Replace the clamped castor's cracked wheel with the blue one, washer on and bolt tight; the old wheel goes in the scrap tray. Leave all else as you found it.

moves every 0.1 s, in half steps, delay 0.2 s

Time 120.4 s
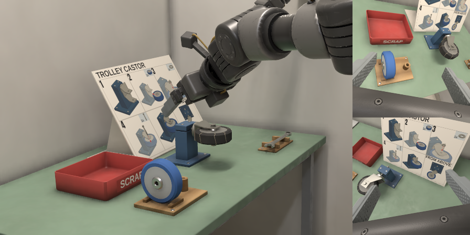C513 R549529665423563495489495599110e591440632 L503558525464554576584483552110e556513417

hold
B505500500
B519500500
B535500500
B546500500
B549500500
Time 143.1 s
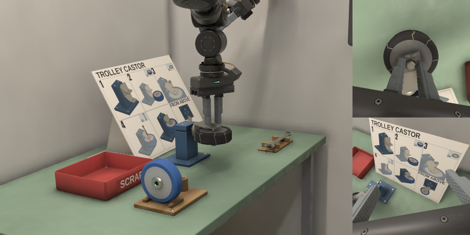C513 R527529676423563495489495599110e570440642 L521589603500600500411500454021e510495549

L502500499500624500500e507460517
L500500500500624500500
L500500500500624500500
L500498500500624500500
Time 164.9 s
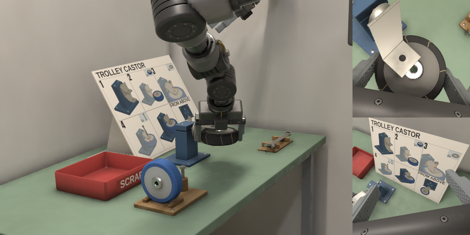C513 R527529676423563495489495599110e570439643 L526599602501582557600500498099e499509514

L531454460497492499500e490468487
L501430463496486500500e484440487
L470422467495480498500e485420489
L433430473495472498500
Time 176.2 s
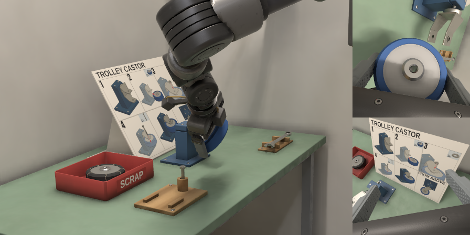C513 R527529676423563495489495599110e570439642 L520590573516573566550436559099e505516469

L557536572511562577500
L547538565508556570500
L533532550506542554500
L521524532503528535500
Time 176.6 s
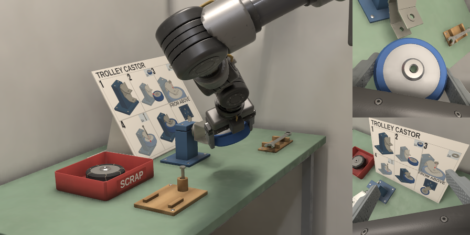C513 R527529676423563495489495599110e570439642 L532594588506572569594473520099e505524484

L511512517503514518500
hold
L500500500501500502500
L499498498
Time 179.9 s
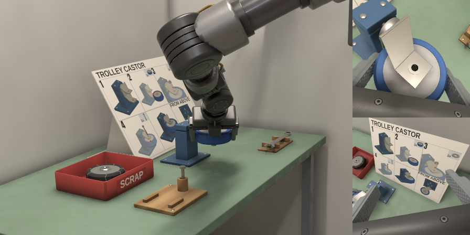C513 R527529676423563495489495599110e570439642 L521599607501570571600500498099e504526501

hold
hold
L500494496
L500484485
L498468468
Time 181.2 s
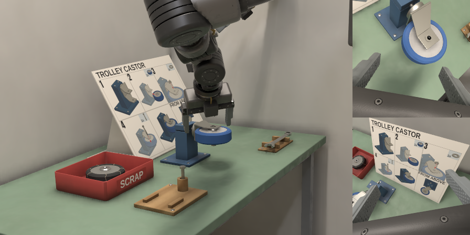C513 R527529676423563495489495599110e570439643 L515586585501583555598488517092e499510489

L453514409448448482460
L455530413449448486500
L456542416451450489500
L462542431458458493500
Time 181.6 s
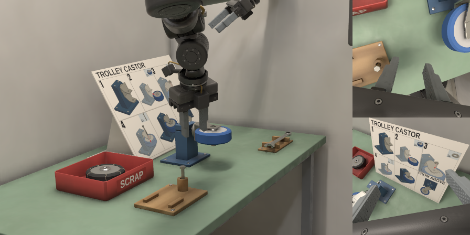C513 R527529676423563495489495599110e570439643 L507585570500595530586485548041e496498493

L473534448469468497500
L484520470481480501500
hold
L500502496
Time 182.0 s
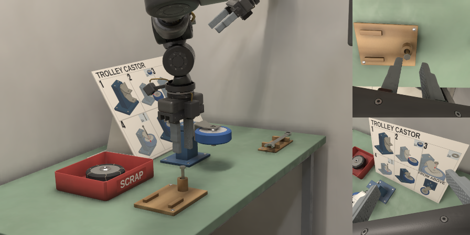C513 R527529676423563495489495599110e570439642 L500593557501600504569497573030e496498500

hold
hold
L500512500500500500491
L500524500
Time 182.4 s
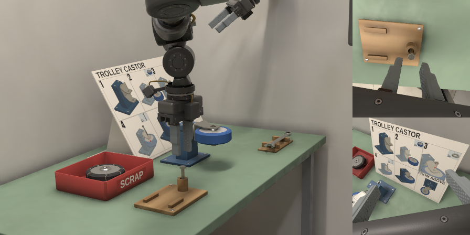C513 R527529676423563495489495599110e570439643 L499594555500600500566500575030e496498501

L499538498
L497542499
L500536500
L501524502
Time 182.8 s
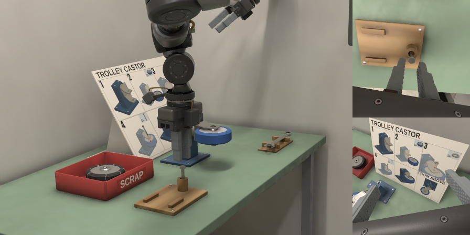C513 R527529676423563495489495599110e570439643 L499599555500600500566500575021e496501502

hold
hold
hold
L500500500500500500479
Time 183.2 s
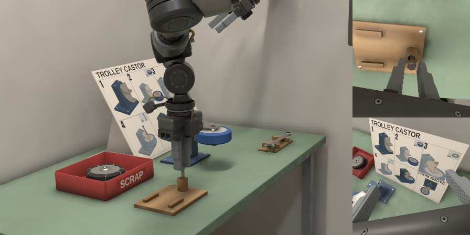C513 R527529676423563495489495599110e570439643 L499603555500600500566500575021e497504502

hold
hold
hold
hold
hold
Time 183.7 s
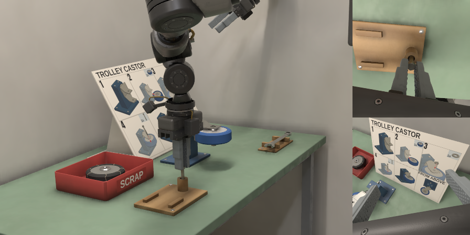C513 R527529676423563495489495599110e570439643 L499603555500600500566500575012e497504502

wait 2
L500486500
L500470500
L500448500
L503436501499496498500e493456498
L507430512499480498500e493452505
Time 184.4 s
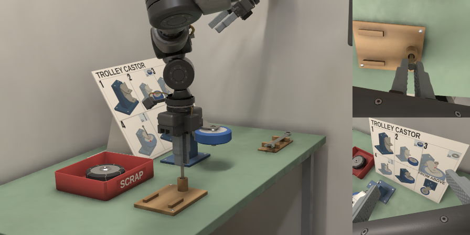C513 R527529676423563495489495599110e570439643 L499600555500600500566500575012e497503502

L511434523500458500500e495450519
L519442542500430500500e497450542
L524448555500408500500e499446563
L530452565499394498500e504448569
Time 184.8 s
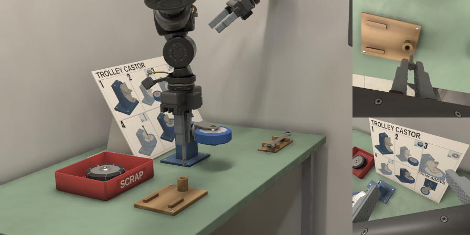C513 R527529676423563495489495599110e570440642 L500587558500600500551500586012e496494502

Re501500502 L531452567500390500500e508454570
L531454567500388500500e512456568
L530456565500388500500e516456567
L530460565499386498500e518456568
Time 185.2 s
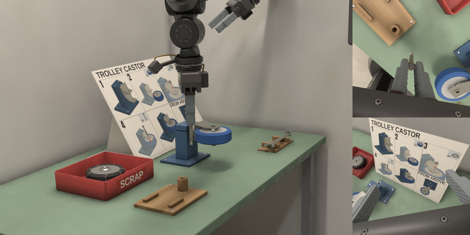C513 R527529676423563495489495599110e570439643 L506578570500600500486500599012e496484514

L529470564499388498500e519474564
L530480565500388500500e522480567
L530494565500390500500e524496566
L529498568500388500500e526502567
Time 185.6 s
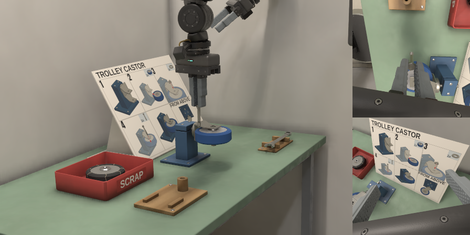C513 R527529676423563495489495599110e570439642 L511571582500600500423501564012e500477527

L530504565500388500500e528506566
L531506563500392500500e525512559
L527506558501402502500e529508557
L520506544500422500500e523504542
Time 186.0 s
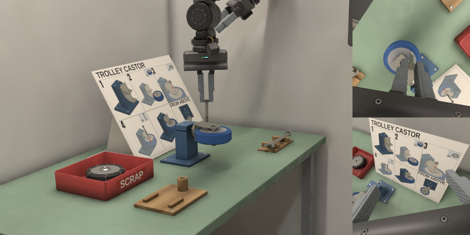C513 R527529676423563495489495599110e570439643 L517571595500600499400500496012e504477540

L514506529500446500500e519498531
L506500515502472499500e506498510
Le501500502
hold
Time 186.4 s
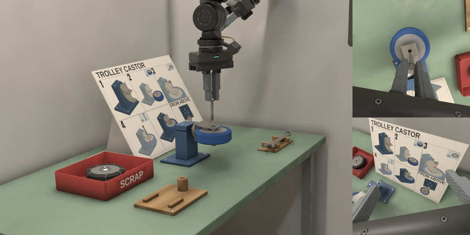C513 R527529676423563495489495599110e570439642 L521572603500600499413500451012e509478548

hold
hold
L502504499498500501500
L502508499
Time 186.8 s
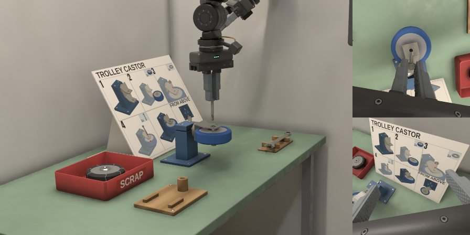C513 R527529676423563495489495599110e570439643 L521572603500600500414501449012e509478549

L504516499
L502518499
L502520499
L500516500
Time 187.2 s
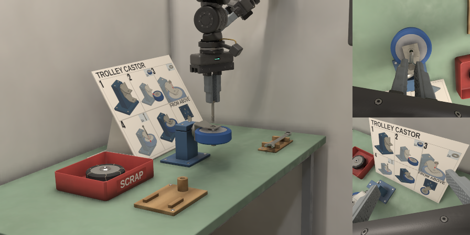C513 R527529676423563495489495599110e570439643 L521574603500600499414500449012e510479549

L500512500
L500508500
hold
L502502499
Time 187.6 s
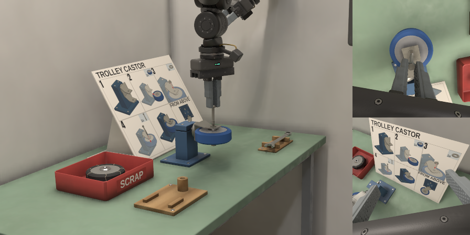C513 R527529676423563495489495599110e570439643 L521577603500600499414500449012e510481550

hold
hold
L500508500
L500516500
L500530500
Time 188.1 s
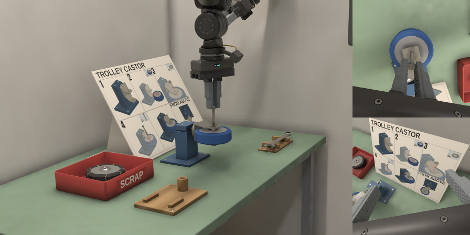C513 R527529676423563495489495599110e570439643 L521577603500600500414500449012e510482550

L500538500
L500542500
L502538499
L502528499
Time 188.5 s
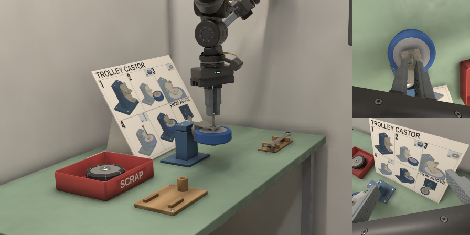C513 R527529676423563495489495599110e570439643 L521583603500600500414500449012e510485550

L502518499500506500500
L500508500500536500500
L502502499500572500500e504480511
L502500499500602500500
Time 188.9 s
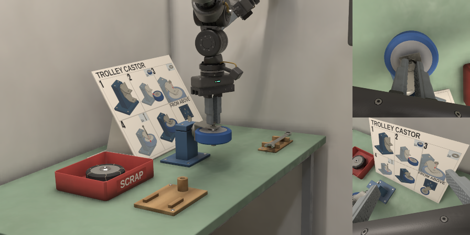C513 R527529676423563495489495599110e570439643 L521588603500600500413500451012e511490551

L503500501500616500500
L503500501500622500500e510468515
L503500501500624500500
L503500501500624500500
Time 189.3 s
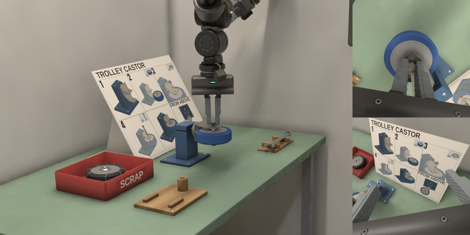C513 R527529676423563495489495599110e570439643 L521588603500600500401500515012e512485553

L504500500499624498500e505486507
L504500500499624498500e501496502
L504500500499624498500e500504500
L504500500500624500500
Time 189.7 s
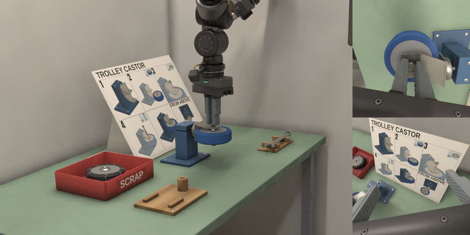C513 R527529676423563495489495599110e570439643 L521589603500600500443500582012e514480555

L504500499500624500500e500500500
L504502499499624498500e497504497
L504502499499624498500e497504497
L504502499499624498500e500504500
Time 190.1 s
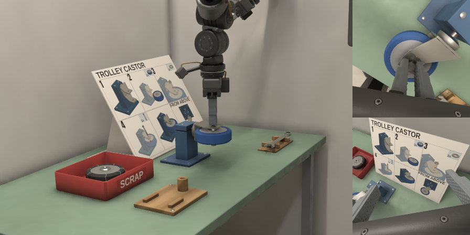C513 R527529676423563495489495599110e570439643 L521589603499600500520500598012e514480556

L504502499499624498500e501498502
L504502499499624498500e500502500
L504502499499624498500e500504500
L504502499499624498500e500502500
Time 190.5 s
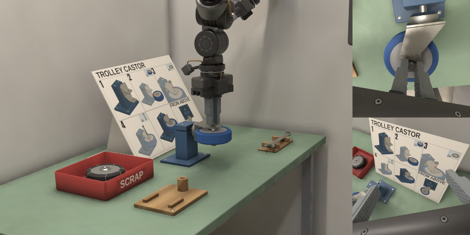C513 R527529676423563495489495599110e570439643 L521589603500600500585500552012e514480556

L504502499499624498500e500504500
L504502499499624498500e497506497
L504502499499624498500e500504500
L504502499499622498500e500504500
